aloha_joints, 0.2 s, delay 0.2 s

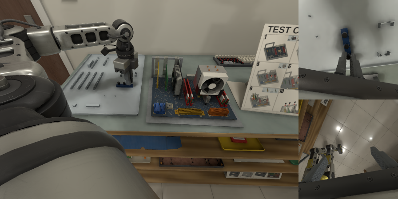R joints 150 -11 115 95 32 82 115, 334 -439 272, 0 0 -100, 0 -100 0, 110. L joints 82 90 -83 107 -90 89 129, 350 456 36, 0 0 -100, 92 39 0, 11. Torso joints 358. Base. Head 46 45. Camera 96 59 374, 49 51 -70, 72 -69 0
[1.431, 1.576, -1.456, 1.866, -1.573, 1.546, 2.258, 0.10, 2.622, -0.197, 2.015, 1.664, 0.554, 1.431, 2.001, 1.00, 0.358, 0.000, 0.000, 0.000, 0.809, 0.779]

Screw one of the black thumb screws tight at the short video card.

[1.500, 1.488, -1.363, 1.809, -1.542, 1.708, 2.337, 0.07, 2.621, -0.196, 2.015, 1.663, 0.554, 1.431, 2.001, 1.00, 0.358, 0.000, 0.000, 0.000, 0.807, 0.779]
